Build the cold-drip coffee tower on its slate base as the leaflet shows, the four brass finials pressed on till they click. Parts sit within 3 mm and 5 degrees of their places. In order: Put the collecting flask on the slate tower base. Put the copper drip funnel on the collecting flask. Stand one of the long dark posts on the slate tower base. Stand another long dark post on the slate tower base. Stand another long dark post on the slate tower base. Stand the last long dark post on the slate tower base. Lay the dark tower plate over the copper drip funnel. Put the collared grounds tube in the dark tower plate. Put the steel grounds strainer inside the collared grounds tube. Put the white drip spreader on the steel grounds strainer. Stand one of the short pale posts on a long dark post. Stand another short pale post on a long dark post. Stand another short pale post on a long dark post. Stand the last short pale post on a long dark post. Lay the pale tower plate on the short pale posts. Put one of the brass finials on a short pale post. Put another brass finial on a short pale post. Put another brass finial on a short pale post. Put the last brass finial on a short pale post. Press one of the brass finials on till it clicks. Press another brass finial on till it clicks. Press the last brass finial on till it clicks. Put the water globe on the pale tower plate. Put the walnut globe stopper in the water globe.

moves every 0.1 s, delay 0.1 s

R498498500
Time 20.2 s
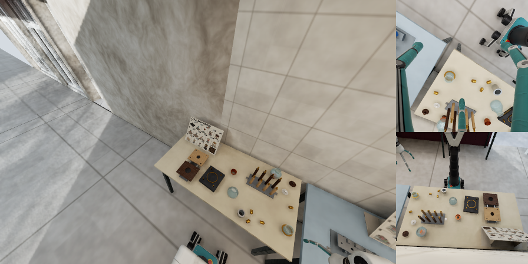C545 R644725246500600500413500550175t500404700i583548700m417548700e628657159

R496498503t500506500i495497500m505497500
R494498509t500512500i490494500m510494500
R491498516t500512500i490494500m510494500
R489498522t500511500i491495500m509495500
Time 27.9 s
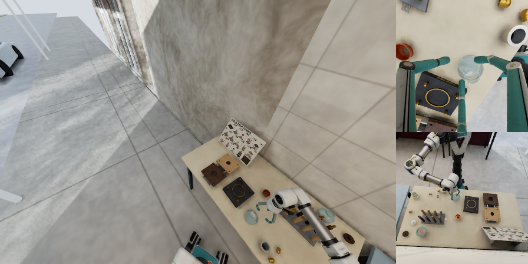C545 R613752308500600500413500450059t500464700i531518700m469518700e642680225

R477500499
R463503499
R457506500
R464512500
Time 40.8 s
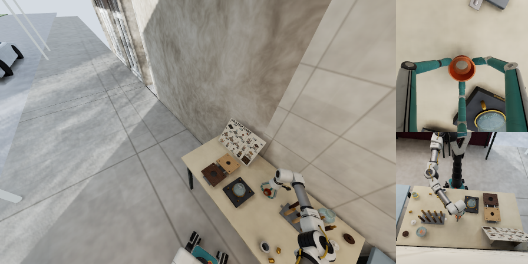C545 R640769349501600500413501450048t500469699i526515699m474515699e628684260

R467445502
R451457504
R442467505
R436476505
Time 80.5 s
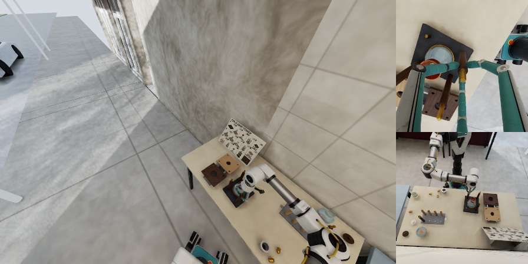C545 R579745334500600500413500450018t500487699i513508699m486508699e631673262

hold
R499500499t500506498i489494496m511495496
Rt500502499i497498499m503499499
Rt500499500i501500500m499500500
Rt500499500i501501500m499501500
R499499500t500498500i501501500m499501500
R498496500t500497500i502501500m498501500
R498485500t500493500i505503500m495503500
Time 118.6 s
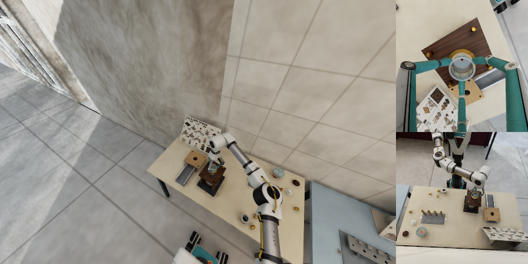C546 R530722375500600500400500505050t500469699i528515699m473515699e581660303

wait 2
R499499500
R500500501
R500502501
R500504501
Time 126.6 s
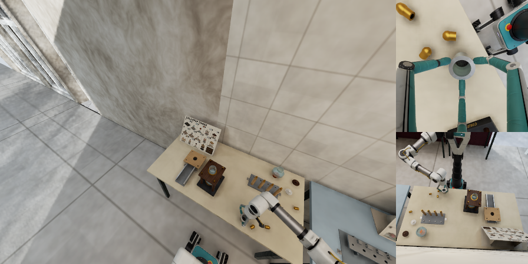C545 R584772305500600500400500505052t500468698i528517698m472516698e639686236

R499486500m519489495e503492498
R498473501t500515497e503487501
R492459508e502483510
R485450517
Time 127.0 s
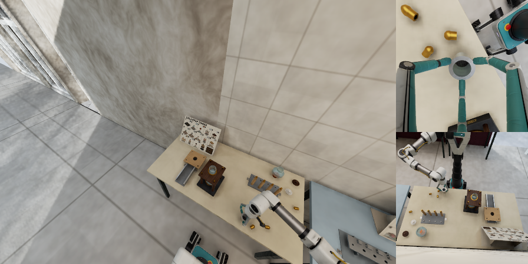C545 R583765306500600500400500505052t500468698i528517699m472516699e639683237

R477449529
R471452536
R467457541
R465459543
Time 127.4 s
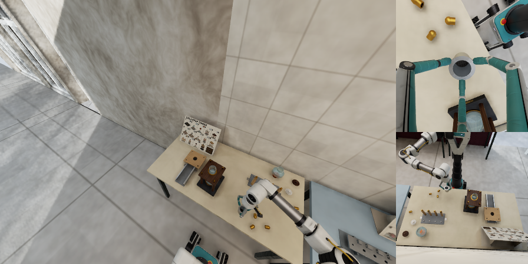C545 R575749317500600500400500505052t500468698i528517699m472516699e635678252

R465461544
R465461544
R465461543
R465461543
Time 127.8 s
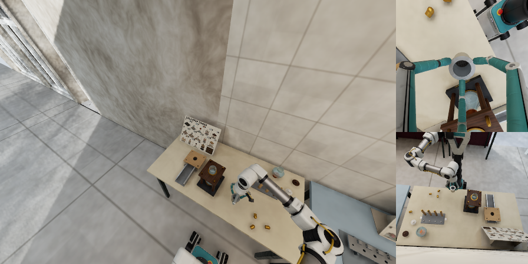C545 R563736332500600500400500505052t500468698i528517699m472516699e626673270

R465462544
R465462544
R465462544
R465461543
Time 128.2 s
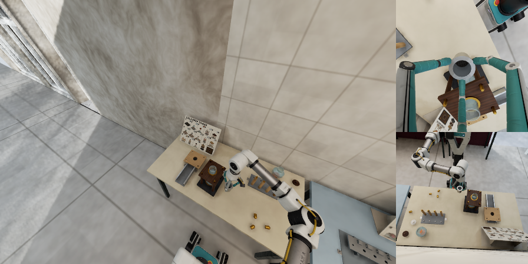C545 R552723347500600499400500505052t500468698i528517699m472516699e613665284

R465461543
R465462544
R465463544
R465467544
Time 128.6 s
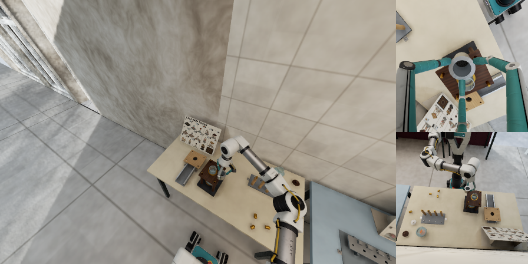C545 R540710362500600499400500505052t500468698i528517699m472516699e596656296

R467480541
R471496536
R481514524
R490523511
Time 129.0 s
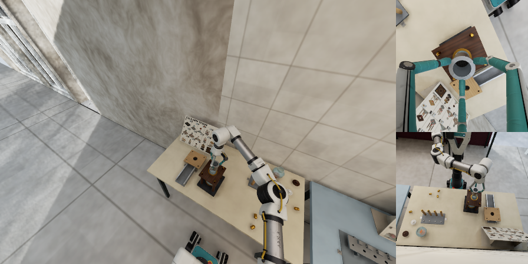C546 R531707375500600499400500505052t500468698i528517699m472516699e581652303

R497519502
R499509499
hold
hold
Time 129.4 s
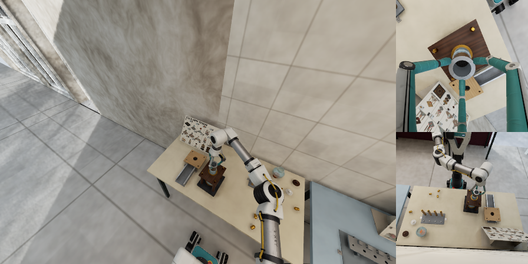C546 R530713375500600500400500505052t500468698i528517699m472516699e581654303

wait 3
R499499499
R499500499501500501500
R500502499
R500503499501500501500
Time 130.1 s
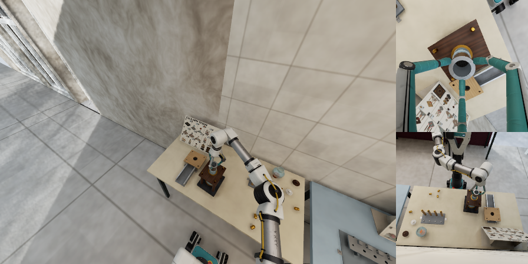C546 R530713375499600501400499505052t500468698i528517699m472516699e582655302

R499504499
R498505499
R498506499
R499506499
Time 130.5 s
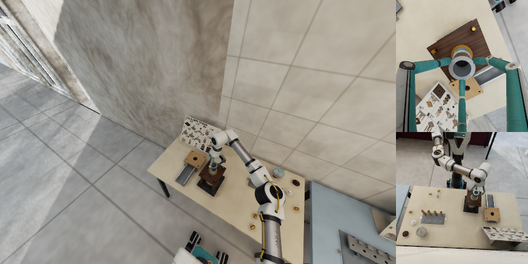C546 R531715375498600501400498505052t500468698i528517699m472516699e582656302

R499505499
R498505499
R498505499
R498506500
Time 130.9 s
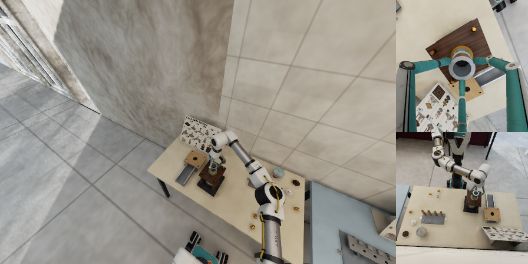C546 R531717375498600501400498505052t500468698i528517699m472516699e583658302

R499506500
R498506500
R498505499
R498505499
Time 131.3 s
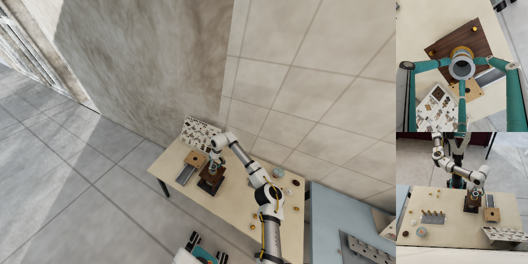C546 R531720375498600501400498505052t500468698i528517699m472516699e583659302

R499505499
R499505499
R499505499
R498506499
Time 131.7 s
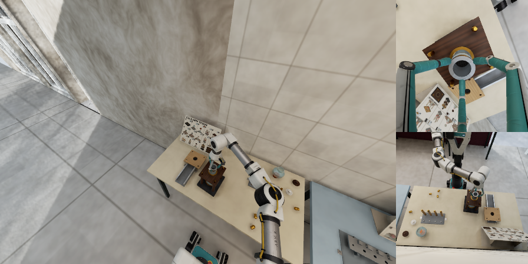C546 R531722375498600501400498505052t500468698i528517699m472516699e583660302

R498506499
R499506500
R499506500
R499506500
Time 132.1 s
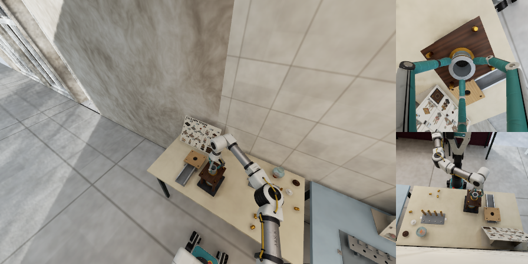C546 R531725375498600501400498505052t500468698i528517699m472516699e583662302

R498505499
R498505499
R499505499
R499505499
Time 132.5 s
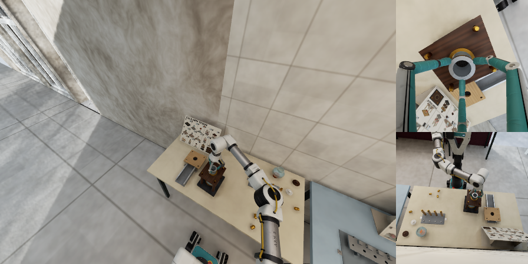C546 R531727375498600501400498505052t500468698i528517699m472516698e583663302

hold
R499499500
hold
hold
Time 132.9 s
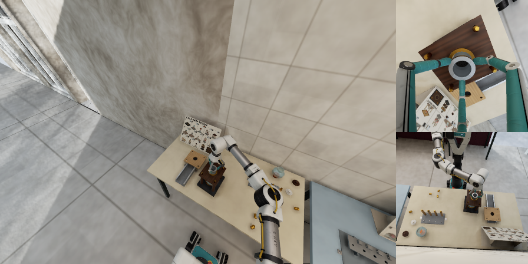C545 R531727376498600501400498505052t500468698i528517699m472516698e583663302

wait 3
Rt500512498i484491496m516491496
R499501499t500504499i494497499m506497499
Rt500499500i501500500m499500500
Rt500499500i501500500m499501500
R499499500t500498500i501501500m499501500
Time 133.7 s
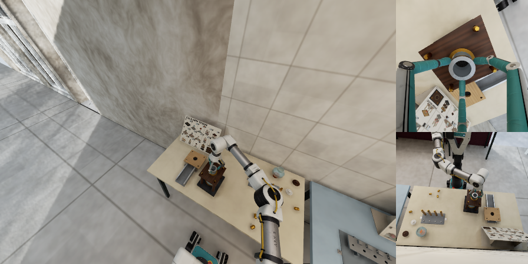C545 R531728375498600501400498505055t500467698i529518699m470518699e583663302

R499495500t500498500i502501500m499501500
R498484499t500495500i504503500m496502500
R501474497t500494501i506503501m494503501
R518475489t500495501
